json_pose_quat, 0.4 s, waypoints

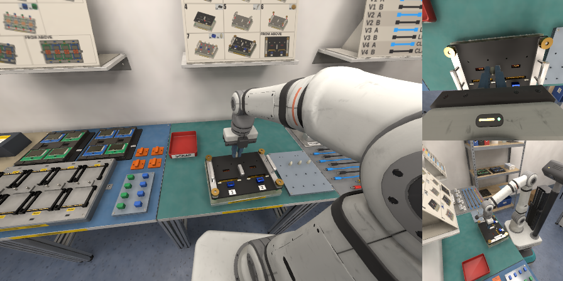R 386 76 127, 0 -1 -100, 21 -98 1, 11. Base. Camera 6 155 549, 73 4 -68, 6 -100 0
{"arm": {"position": [0.386, 0.076, 0.127], "rotation": [0.004, 0.994, 0.107, 0.000], "gripper": 0.011}, "base": [0.000, 0.000, 0.000]}

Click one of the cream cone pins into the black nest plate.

{"arm": {"position": [0.375, 0.141, 0.103], "rotation": [-0.001, 0.994, 0.107, 0.000], "gripper": 0.000}}
